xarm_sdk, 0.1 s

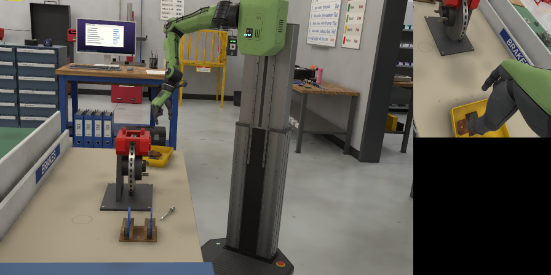R 216 -386 238, -16 9 -98, 93 -33 -18, 42, tips 15 7 124, 15 85 125, 6 44 74, -10 40 66. Base. Camera 1859 726 679, -85 -45 -25, -48 87 6
arm.set_servo_cartesian([216.3, -385.9, 237.9, -169.6, -1.9, 70.3])
arm.set_gripper_position(372)
arm.move_thumb(15.0, 7.5, 124.4)
arm.move_index(15.2, 85.3, 125.5)
arm.move_middle(6.3, 43.6, 73.9)
arm.move_ring(-9.9, 40.5, 65.9)
base.move(0.0, 0.0, 0.0)

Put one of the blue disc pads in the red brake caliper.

arm.set_servo_cartesian([220.2, -364.9, 256.8, -168.8, -2.5, 68.2])
arm.set_gripper_position(376)
arm.move_thumb(15.0, 7.4, 124.3)
arm.move_index(15.3, 85.9, 125.5)
arm.move_middle(6.3, 43.5, 73.8)
arm.move_ring(-9.9, 40.5, 66.0)
